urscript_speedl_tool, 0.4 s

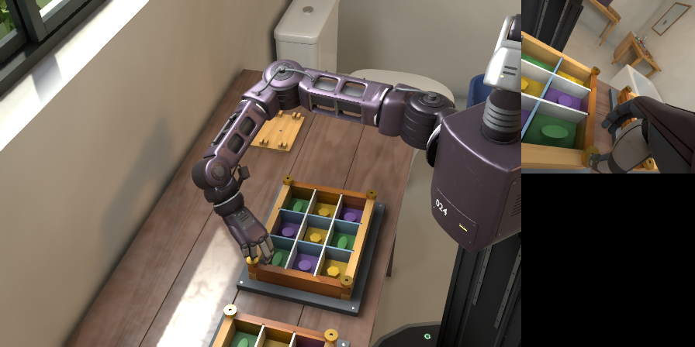R -77 970 827, 1 100 -1, 70 -1 -72, 36, tips 13 15 105, 20 64 105, 6 64 105, -8 34 56, -18 33 50. Base. Camera 1076, -5 67 74, 100 7 0

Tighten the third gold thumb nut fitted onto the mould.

speedl(in_tool([-0.008, -0.017, 0.054, 0.00, 0.00, 0.00]), a=5)
rq_move(140)
set_thumb([0.000, 0.000, 0.000])
set_index([0.000, 0.000, 0.000])
set_middle([0.000, 0.000, 0.000])
set_ring([0.000, 0.000, 0.000])
set_little([0.000, 0.000, 0.000])
set_base([0.000, 0.000, 0.000])
